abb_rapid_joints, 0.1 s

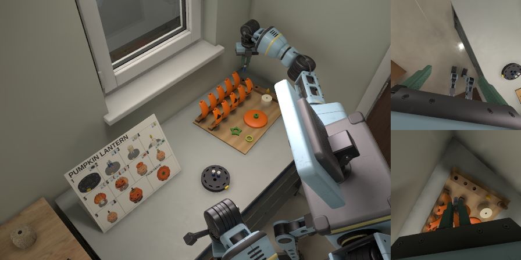R joints 113 99 -68 56 -97 102 -134, 251 -815 175, 0 0 -100, -100 0 0, 12. L joints 152 37 -95 96 -65 101 -119, 494 179 307, 0 0 -100, 0 -100 0, 110. Torso joints 335. Base. Camera 574 527 1262, -3 -64 -77, -100 5 -1
T_ROB_R: MoveAbsJ [113.3,99.0,-67.7,55.9,-96.8,102.0,-133.8], vmax, fine, tool0;
T_ROB_R: g_MoveTo 12.4;
T_ROB_L: MoveAbsJ [151.8,36.8,-94.7,96.1,-64.7,100.5,-119.2], vmax, fine, tool0;
T_ROB_L: g_MoveTo 110.0;
Set_torso [335.4];
Set_base [0.0,0.0,0.0];

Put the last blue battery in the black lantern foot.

T_ROB_R: MoveAbsJ [113.4,103.5,-65.2,72.5,-93.2,106.5,-119.7], vmax, fine, tool0;
T_ROB_R: g_MoveTo 8.7;
